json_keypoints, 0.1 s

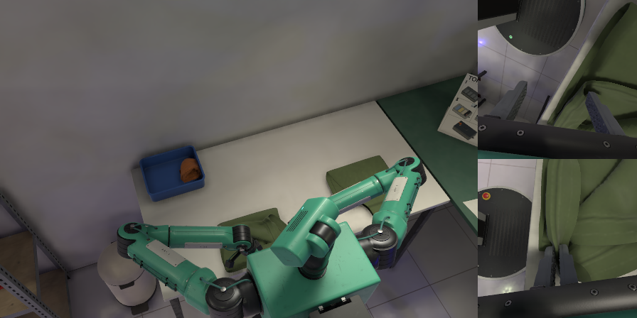R 337 -101 29, 2 49 -87, 97 22 14, 7. L 290 58 63, -13 -27 -95, 96 21 -19, 82. Base. Camera -327 345 1650, 56 -20 -80, -34 -94 -1
{"right": {"points": [334.7, -159.9, 133.5, 323.6, -104.4, 26.8, 349.7, -98.4, 30.6]}, "left": {"points": [305.9, 90.1, 177.3, 339.4, 68.4, 53.1, 241.2, 47.1, 72.5]}, "base": [0.0, 0.0, 0.000]}

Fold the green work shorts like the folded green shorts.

{"right": {"points": [334.9, -159.8, 132.5, 324.9, -104.2, 25.9, 348.4, -98.8, 29.3]}, "left": {"points": [317.7, 95.1, 206.1, 354.1, 70.2, 83.3, 255.4, 49.4, 101.0]}, "base": [0.0, -0.3, 0.000]}
